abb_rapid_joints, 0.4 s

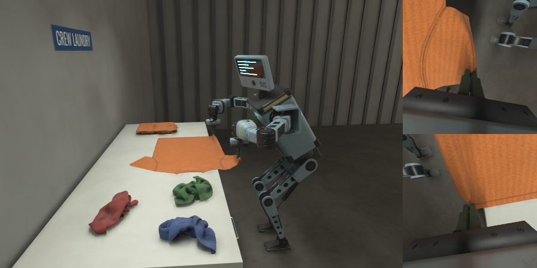R joints 119 59 -90 117 87 -88 -33, 463 -276 829, 0 1 -100, 100 1 0, 4. L joints 117 61 -90 141 85 -89 -10, 346 233 828, 0 0 -100, -100 0 0, 4. Torso joints 329. Base. Camera 661 1853 1489, -5 -95 -29, -100 5 -2
T_ROB_R: MoveAbsJ [118.7,59.0,-90.0,116.8,87.1,-87.6,-32.8], vmax, fine, tool0;
T_ROB_R: g_MoveTo 3.5;
T_ROB_L: MoveAbsJ [116.7,61.3,-89.5,141.3,84.5,-89.4,-9.8], vmax, fine, tool0;
T_ROB_L: g_MoveTo 3.9;
Set_torso [328.7];
Set_base [0.0,0.0,0.0];

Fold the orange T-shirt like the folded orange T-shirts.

T_ROB_R: MoveAbsJ [119.5,58.5,-89.3,115.9,88.1,-88.6,-33.3], vmax, fine, tool0;
T_ROB_R: g_MoveTo 5.4;
T_ROB_L: MoveAbsJ [119.7,60.5,-86.4,139.2,89.9,-91.9,-11.2], vmax, fine, tool0;
T_ROB_L: g_MoveTo 5.5;
